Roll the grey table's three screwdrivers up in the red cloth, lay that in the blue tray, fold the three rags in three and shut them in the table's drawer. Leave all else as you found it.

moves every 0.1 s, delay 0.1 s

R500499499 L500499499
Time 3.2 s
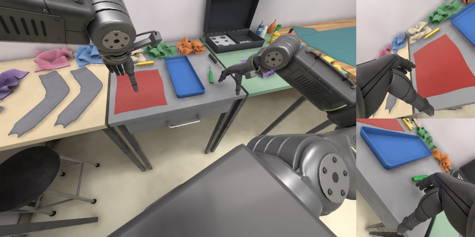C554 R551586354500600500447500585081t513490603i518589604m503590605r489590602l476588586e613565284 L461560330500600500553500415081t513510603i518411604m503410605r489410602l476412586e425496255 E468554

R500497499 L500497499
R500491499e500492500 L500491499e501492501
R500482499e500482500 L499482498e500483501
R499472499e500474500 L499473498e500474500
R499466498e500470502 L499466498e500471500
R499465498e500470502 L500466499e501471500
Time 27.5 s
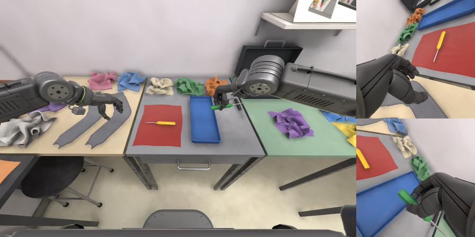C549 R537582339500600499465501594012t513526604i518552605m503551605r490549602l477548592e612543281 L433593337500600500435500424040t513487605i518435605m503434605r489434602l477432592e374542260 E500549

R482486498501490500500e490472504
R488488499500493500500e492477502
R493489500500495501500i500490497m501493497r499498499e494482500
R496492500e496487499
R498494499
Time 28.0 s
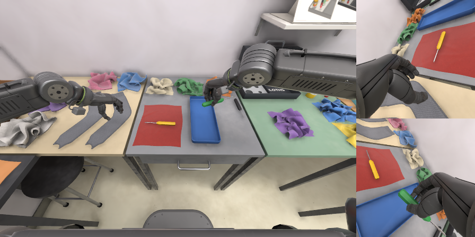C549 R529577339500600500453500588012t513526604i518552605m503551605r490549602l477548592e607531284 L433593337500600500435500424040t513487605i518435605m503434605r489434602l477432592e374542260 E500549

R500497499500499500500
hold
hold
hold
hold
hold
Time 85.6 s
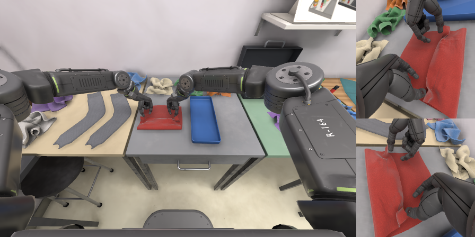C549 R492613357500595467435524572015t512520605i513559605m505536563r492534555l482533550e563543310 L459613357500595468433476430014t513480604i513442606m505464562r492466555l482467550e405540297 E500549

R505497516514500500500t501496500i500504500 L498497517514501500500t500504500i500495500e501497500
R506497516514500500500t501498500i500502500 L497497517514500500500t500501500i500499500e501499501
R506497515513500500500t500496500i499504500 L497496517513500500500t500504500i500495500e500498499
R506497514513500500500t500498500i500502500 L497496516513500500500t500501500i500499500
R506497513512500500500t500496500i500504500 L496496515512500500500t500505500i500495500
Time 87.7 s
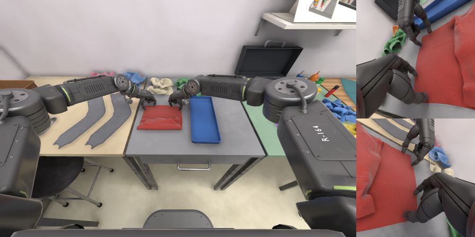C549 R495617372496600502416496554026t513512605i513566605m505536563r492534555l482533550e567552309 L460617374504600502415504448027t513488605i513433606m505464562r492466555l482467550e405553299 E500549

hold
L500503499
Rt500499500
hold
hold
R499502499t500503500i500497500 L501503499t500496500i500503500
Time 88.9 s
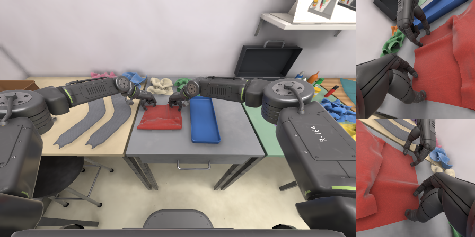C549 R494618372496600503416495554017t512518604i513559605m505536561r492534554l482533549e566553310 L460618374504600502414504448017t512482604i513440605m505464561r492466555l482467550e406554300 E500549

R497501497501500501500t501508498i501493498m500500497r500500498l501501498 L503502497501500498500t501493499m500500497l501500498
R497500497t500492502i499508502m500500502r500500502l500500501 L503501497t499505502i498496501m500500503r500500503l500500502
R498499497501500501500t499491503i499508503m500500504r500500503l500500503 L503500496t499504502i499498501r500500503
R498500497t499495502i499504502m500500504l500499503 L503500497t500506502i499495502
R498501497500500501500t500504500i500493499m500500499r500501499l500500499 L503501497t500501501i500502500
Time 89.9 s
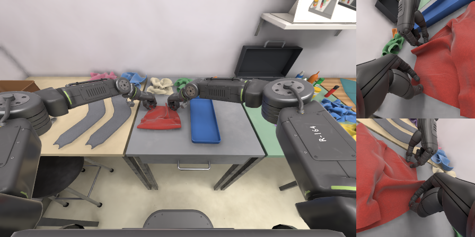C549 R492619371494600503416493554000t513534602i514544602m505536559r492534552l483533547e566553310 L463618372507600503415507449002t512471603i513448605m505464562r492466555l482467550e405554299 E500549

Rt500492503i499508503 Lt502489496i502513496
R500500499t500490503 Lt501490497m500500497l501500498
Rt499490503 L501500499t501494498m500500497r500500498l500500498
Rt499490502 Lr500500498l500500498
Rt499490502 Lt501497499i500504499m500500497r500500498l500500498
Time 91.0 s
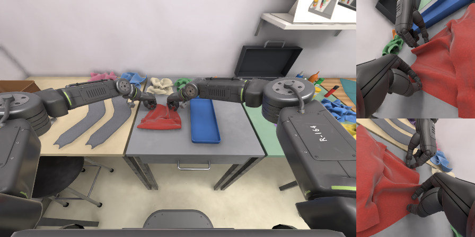C549 R491618371494600504416492554005t513527605i513552606m505536563r492534555l482533550e566552310 L463619372507600504415508449000t513464602i514454604m505463554r492466549l482466545e405555298 E500549

Lm500501503r500500502l500500502
Li499499500m500500503r500500502
Lt500504502r500500502l501501502
Rt499491501i499502500 Lm500500502l500500501
R502503499t499490501 L499501500t500506502i500497501m500500502r500500502l500500501
R503503500t499488501i499503500 L498501500499500501500t500509502i499495501l500501502e504498503
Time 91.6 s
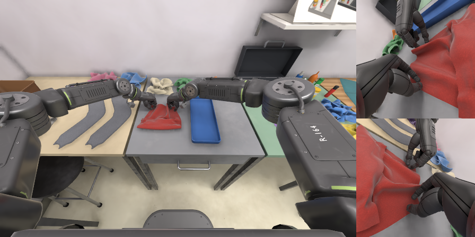C549 R491618371494600504416492554006t513526605i513553606m505536563r492534555l482533550e566552310 L463619372507600504415508449000t513465603i513452605m506463559r491466552l482466547e405555299 E500549

R504503500t500489500i500503500 L497501501t500512501i499493500m500500502r500500502
R505503501499500499500t500489500i500503500 L497501501t500511501i500496500m500500502r500500502l501501502
Rt500489500i500504500 L497502501500500501500t500515501i500494500
R504503501t500490500i500504500 L497502501t499512501i500497500
R504503500t500490500i500504500 L497502501500500501500t499515501i499495500
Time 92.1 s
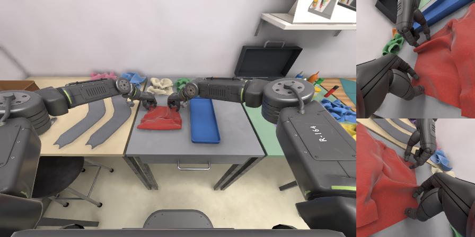C549 R492618371494600504416493554016t513518604i513557606m505536563r492534555l482533550e566553310 L462619373506600504415507449008t513474603i513444605m506463562r492466555l482467550e405554299 E500549

R504503501t500490500i500505500 L497502501t499514501i500496500
R504503501 L497502501499500501500t499515501i500495500
R504503501499500499500t499491500i500505500 L497502501t499514500i500496500
R504503501t499493500 L496503501t500512500i500496500
R504503501t499493500i500504500 L497503501500500501500t500511500i500495500
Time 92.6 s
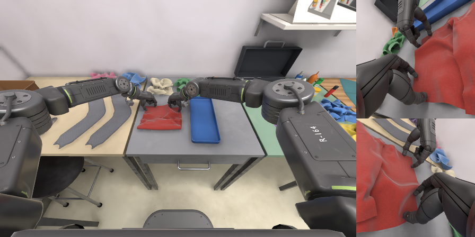C549 R494618372495600503416495554027t513510604i513563606m505536563r492534555l482533550e567553310 L461618374505600503415506448026t512489604i513438605m506463562r492466555l482467550e406554299 E500549

R504502501 L496503501
Rt499497500 L497503501
R503502500 Lt499504500
Rt499499501 L498503500500500500500t498503500
Rt498499501 Lt497502501
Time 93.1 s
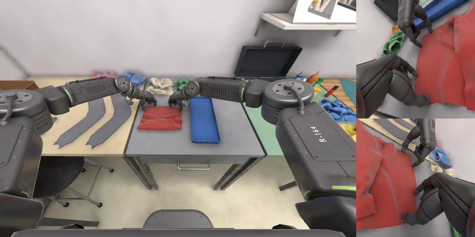C549 R494618372496600502416495554031t514508604i513566606m505536563r492534555l482533550e567553310 L460618374504600503415505448032t515493604i513434605m506463562r492466555l482467550e406554300 E500549

Rt498500501 Lt497501501
Rt497500500 Lt496501501
R501503500500500500500t497501500 Lt496500500
R501504500499500498500 L500504499499500501500t495500500
R501504500498500497500t497501500 L500504500498500503500t495499500
R500504500498500497500 Lt495499500
Lt495498500
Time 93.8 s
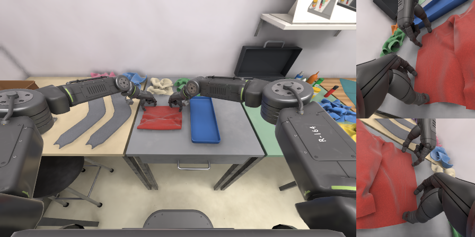C549 R495619373498600501416497554028t513510605i513566606m505536563r492534555l482533550e566553310 L460618374502600501415503448030t514491605i513434605m506463562r492466555l482467550e407553300 E500549

R501503500t498501500
hold
Rt498501500 Lt500495499i501507499
Lt502484497i502517497m500500498r500500498l500500498
Rt500503500i500497500 Lt501498499i499501500m499500500r500501500l500499500
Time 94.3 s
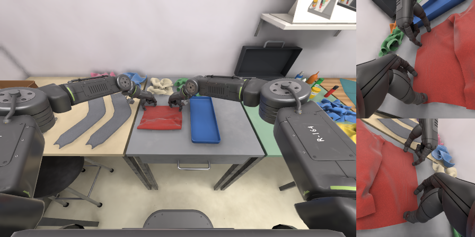C549 R495619373499600500416499554027t512511605i513566606m505536563r492534555l482533550e565553311 L460619374501600500415501448025t511488605i513437605m506463562r492466555l482467550e408553301 E500549

R500503499t501516497i501484497m500500498r500500499l500500499 L501503499t501501500i499495501m500500501l500500501
Rt503530492i503471491m500500497r500500497l500500498 L502502498t501504501i499492501l500500501
R499503498t505541483i506462482 L502502497t501504502i500497501r500500501
R498501498t504528488i504475488m500500497l501500498 Lt501500501i500501500
Rt499483505i498519506m500500502r500500502l500500501 L501502497t502486497i501515497m500500498r500499499l500500499
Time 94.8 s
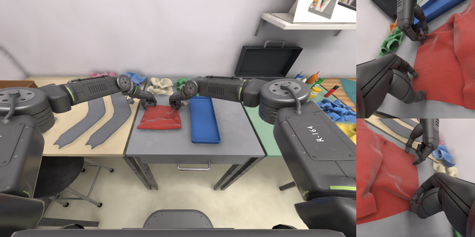C549 R494620372499600500416499554000t514533600i515544600m505536560r492534553l482533548e565553310 L460619374501600500415501448020t511483604i513437605m506463563r492467555l482467550e407553300 E500549

R498499498t499481505i498521506m500500502r500500502 L502503497t504472491i504529490m500500497r500500497l501500498
R499499498t499479505i497524505m500500502 L503503497t506462483i506536482
R499501497t499483502m500500502r500500501l500500501 L503501498t503475489i503523489m500500497l501500498
Rt500488501m500500501 Lt499517505i496483506m500500502r500500502l500500501
Ri499502500 Lr500500502
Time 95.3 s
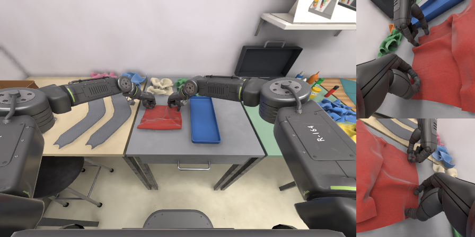C549 R494619372499600500416499554022t512516605i512566606m505536562r492534555l482533550e565553310 L461620373501600500415501448000t510464599i516459600m506463559r492467553l483467548e407553300 E500549

Rt501499501i500502500
R501503499t502524495i502481496m500500499r500500499l500500499 Lt501515503i498487502r500500501l500500501
Rt505541485i505465488m500500497r500500498l500500498 Lt501512502i499490501
Rt507548476i507458480l501500498 Lt501511502i499491501
R500501500501500501500t504529485i504476488m500500497r500500498l501500498 Lt501510501
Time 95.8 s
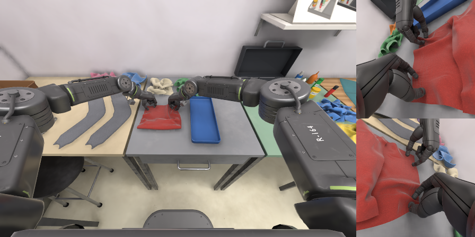C549 R494619372499600500416499554000t514536600i515547601m505536560r492534554l482533549e564553310 L461619373501600501415501448015t513479604i513439605m506463562r492467555l482467550e407553300 E500549

Rt502517493i501486495m500500497r500500498l501501498 Lt500509501i499499500
Rt501510497i500493498r500500498 Li500502500
Rt501505499i500497500m500500497r500500498l500500498 Li500503499
Rt501504499r500500498l500500498 L500500499
Rt501505499m500500497r500500498 Lt500505500i500502500
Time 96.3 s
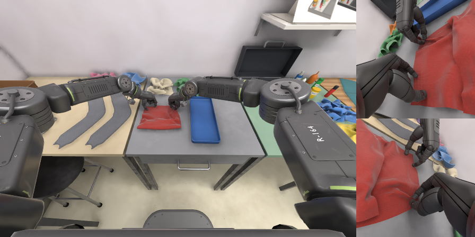C549 R494619372498600501416498554000t513537602i514549603m505536556r492534551l483534546e565553310 L461618373501600500415501448020t513483605i512439605m506463562r492467555l482467550e407552300 E500549

Rt501506499i501496499r500500498l500500498 Lt500504500
Lt500501500
Rt501506498i501495498m500501499r499501498l500501498 Lt500499500
Rt501504499i500496499m500501499 Lt500498500
Rt501502500i500498500 Lt500497500
Rt500499500i499500500r500502500 L500502499t500497500
Rt500499501i499501501m500500502r500501501l500500501 L500504499501500499500t500496500
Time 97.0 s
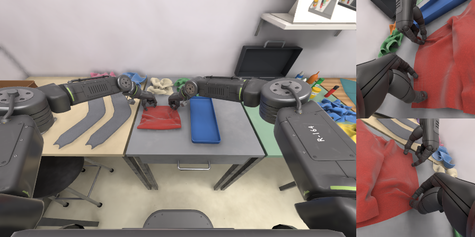C549 R494619372498600501416498554000t513537603i514550604m505537553r491534547l482535543e565553310 L461618373501600500415501448021t513485605i512440606m506463562r492467555l482467550e407552300 E500549

Rt500498501m500500503r500500502l500499502 L500505500t500496500
Ri500502501m500500504r500499503l500499503 Lt500495500
Rm500500503r500499503l501499503 L501506500501500499500t500494500
Rm500500503r500500503l501499503 Lt499494499
Rt500498501m500500503 L501506499t499494499
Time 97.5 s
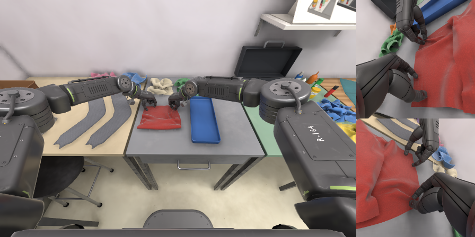C549 R494619372498600501416498554000t512536603i513550605m506537557r492534551l482534546e565553311 L461618374502600501415502448020t513484605i512440606m506463562r492467555l482467550e407553301 E500549

Rr500500502l500500502 Lt499494499
Ri499502501 Li500502500
Rm500500501 Lt500498500i500503500
Rr500500501 L501505498t501486497i502516496m500500499r500499499l500500499
Ri500501500 L502505498t504471490i505529488m500500497r500500498l500500498
Rm500500501l500500501 Lt506460479i508538477r500500497l501500498
L502503498t505468482i506528481m500500497l501500498
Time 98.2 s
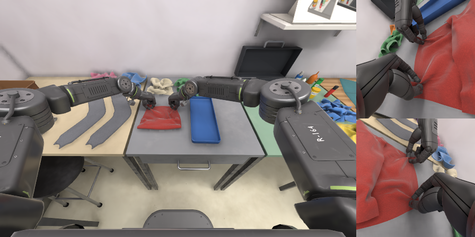C549 R494619372498600501416498554000t513536604i513551605m506537560r492534554l482533548e565553310 L461619374502600502415502448000t513468601i514456601m506463560r492466554l482467549e407553300 E500549

L502502497501501499500t504473485i505524485m500500497r500500498l501499498
L502502497t505471483i506527482r500500498
L503502497m500500497r500500498l500500498
L503502497500500499500t505470482i506529480r500500498l500500498
Lt505472484i506527482m500500498r500500498
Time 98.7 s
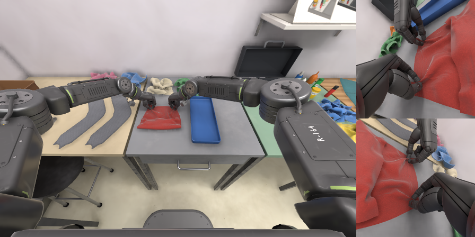C549 R494619372498600501416498554000t513536604i513551605m506537561r492534554l482533549e565553310 L462619373503600503414504449000t513466601i514456602m506463556r492466551l483467546e406553300 E500549

Lt504476488i505524486m500500498r500500498l500500498
Lt503481492i504519491m500500498r500499498l500499498
L501503498t502486495i503514494
L501503498t502490497i502510496m500499498
Lt501494499i501507498r499499499l500499499
Lt501497500i501504499
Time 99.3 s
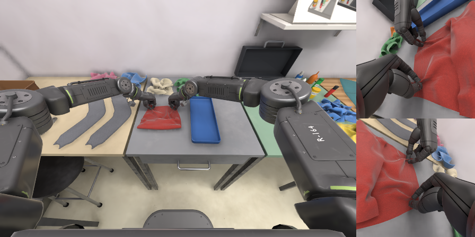C549 R494619372498600501416498554000t513536604i513551605m506537561r492534554l482533549e565553310 L462619373504600503415504448000t512466602i514456604m506463553r492466548l482466543e406553300 E500549

Rt500501500i500498500 Li501505499m500500501r499499500l500499500
Rt501506498i501493498m500500499l501500499 Lt502491497i502510496r500499500
Rt501511496i502489496m500500497r500500498l501500498 Lt502490496i502511495
Rt501512495i502488496 Li502511495
Rm500500497r500500498l500500498 Lm500500499
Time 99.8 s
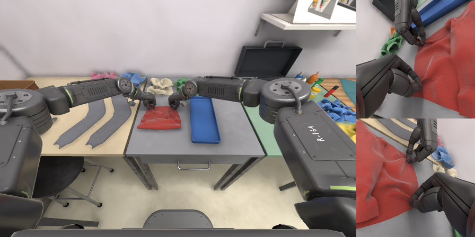C549 R494619372498600501416498554000t513537603i514549604m506537559r492534553l482533548e565553310 L462619373503600503415504448000t512466603i515456604m506462554r492464547l482465543e406553300 E500549

Rm500500497r500500498l500500498
Rr500500498
Rt501512495i502488495m500500497r500500498l500500498
Rr500500498
Rm500500498r500500498l500501498
Rm500501498r500501498
R501498499 L500500498
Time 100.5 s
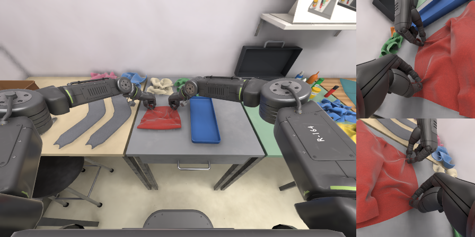C549 R494619372498600501416498554000t513537603i514549605m506537554r492534549l482534544e565553310 L462619373504600503415504448000t513466603i516456604m506462553r492464547l482465543e406553300 E500549

R502494498r500501499l500501499 L500495497
R502488496500500501500r500501499 L499489496
R502483494501500501500 L499483494
R502480491502500501500 L498479492
R502481490503501500500 L498479491502499501500
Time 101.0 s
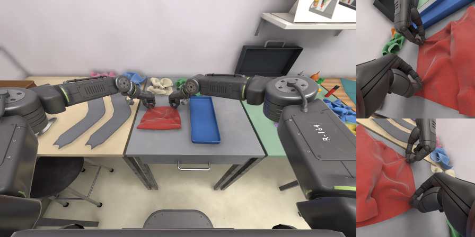C549 R494615370498600501416497554000t513537603i514549605m506538553r492536547l482535543e567551309 L462616371504600502415504448000t513466603i516456604m506462553r492464547l482465543e405552298 E500549

R502481489505501500500 L498480489504499501500
R502482487506502499500 L498481487506498501500e487480489
R502483484507502499500e507471495 L498482485508499501500
R502483482508502499500e505468494 L498483483508498501500
R501485481507501499500e503470494 L498484483508498501500
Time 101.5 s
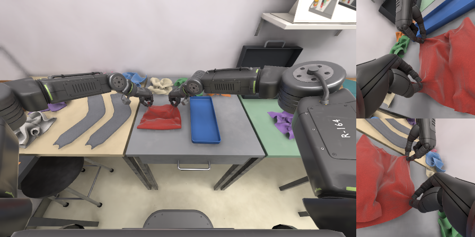C549 R495608366499600509417494556000t513537603i514549605m506538553r492536547l482535543e571542308 L461608367502600510415507447000t513466603i516456604m506462553r492464547l482465543e400544294 E500549

R501487481507501499500e502474494 L498486482507498501500
R501490485505501499500 L498490486505499501500
R501494490
hold
L500499498
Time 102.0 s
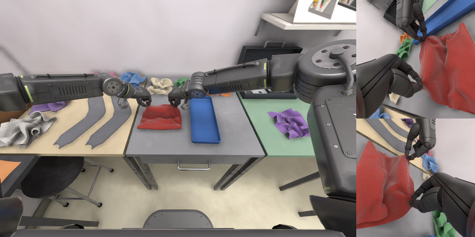C549 R495604361500599517418490556000t513538603i514550605m506538553r492536547l482535543e572532306 L460604362501598517416510446000t513466603i516456604m506462553r492464547l482465543e395538290 E500549

hold
hold
R501498493502500500500 L500498493503500501500
R501496487505501500500 L500496487505499500500e492498492
R500495481507501500500 L500495482507499500500e487499487
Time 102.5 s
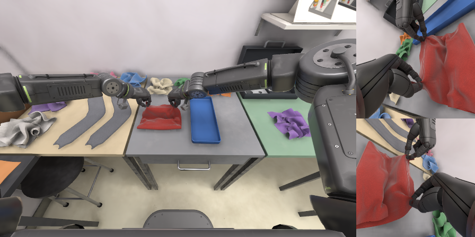C549 R495604360500598518418490556000t513538603i514550605m506538553r492536547l482535543e573531305 L460604361500598519416510446000t513466603i516456604m506462553r492464547l482465543e395537289 E500549

R500495479508501500500 L500495479508499500500e484505485
R500497478509501500500 L500496478509500500500e482510483
R500498478509501500500 L500497477509500499500
R500499478510501500500e513513498 L500498477509499499500
R500499477510500500500e510514499 L500499476510499499500
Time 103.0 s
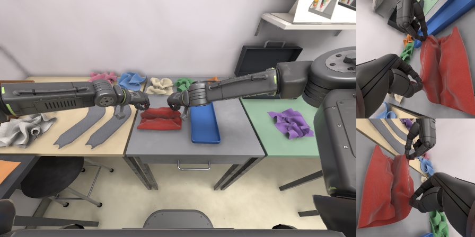C549 R495602353501596529419484556000t513538603i514550605m506538553r492536547l482535543e578534304 L460602354500595530417517447000t513466603i516456604m506462553r492464547l482465543e388539283 E500549

R500501477511500500500e510515499 L500501477511499500500
R500503477511500500500 L499504477511500500500
R500507478512500500500 L499508478512500500500
R500510478512500500500 L499511478512500500500
R501514479512500500500 L500513478512500499500
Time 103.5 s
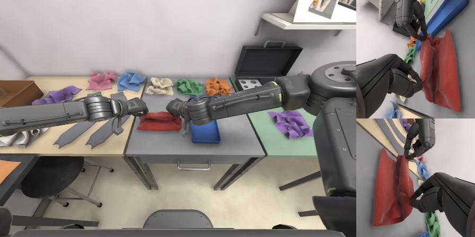C549 R494603344501590544419475553000t513538603i514550605m506538553r492536547l482535543e582540304 L459603346500590544417525450000t513466603i516456604m506462553r492464547l482465543e382547275 E500549

R501515479511500500500 L499515479512500499500
R501515480511500500500 L500515480511500500500
R500515481510500500500 L500515481510500500500
R500514483509500500500e496520502 L500514483509500500500e497514490
R500514484508500500500e495518502 L500514484508500500500e497516489
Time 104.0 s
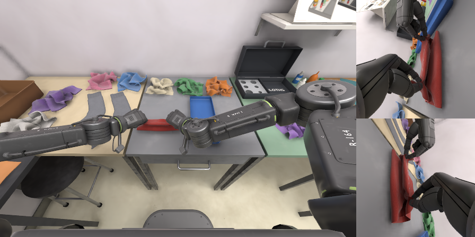C549 R494609337501582557419467548000t512538603i514550605m506538553r492536547l482535543e583550305 L459609338501582557417533454000t513466603i516456604m506462553r492464547l482465543e378557268 E500549

R501513486507500500500 L499514486507500500500
R501512487506500500500 L500513487506500500500
R501509491 L500508491
hold
hold
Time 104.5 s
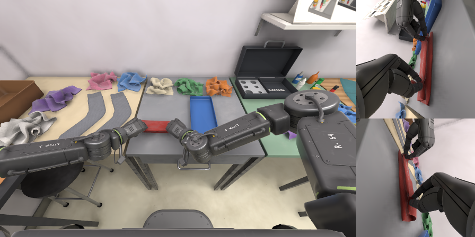C549 R494614333501577564419464545000t512538603i514550605m506538553r492536547l482535543e582557305 L459614334501577564418537457000t513466603i516456604m506462553r492464547l482465543e376563264 E500549

hold
L500500499
hold
R501499499
hold
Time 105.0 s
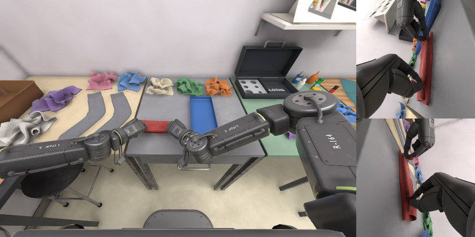C549 R494614332501577564419463545000t512538603i514550605m506538553r492536547l482535543e582558305 L459614334501577564418537457000t513466603i516456604m506462553r492464547l482465543e376563263 E500549

R501501497 L500501497
R501503495499500500500 L500503495499500500500
R501505493498500500500 L500505493498500500500
R502505492497500500500 L499506492497500500500
R502505493 L499505493
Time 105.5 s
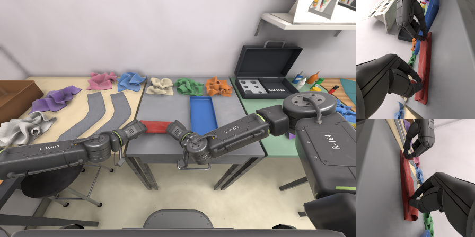C549 R494615331501578563419464546000t512538603i514550605m506538553r492536547l482535543e582559305 L459615332501578563418536457000t513466603i516456604m506462553r492464547l482465543e376564263 E500549

hold
L500501498
hold
hold
hold
